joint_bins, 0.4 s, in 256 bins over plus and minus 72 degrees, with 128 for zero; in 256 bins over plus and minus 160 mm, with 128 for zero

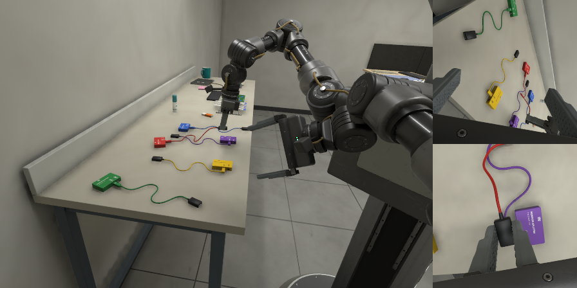R joints 46 129 -54 132 -66 12 -36, 186 -605 89, 11 -9 -99, -61 -79 0, 20. L joints 96 -15 -75 117 -73 -43 35, 357 -248 182, 38 -78 -50, -18 -59 78, 110. Torso joints 629. Camera 755 105 454, -54 -71 -44, -81 59 5

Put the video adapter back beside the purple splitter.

137 135 103 107 135 133 73 28 128 128 128 128 128 128 128 255 128
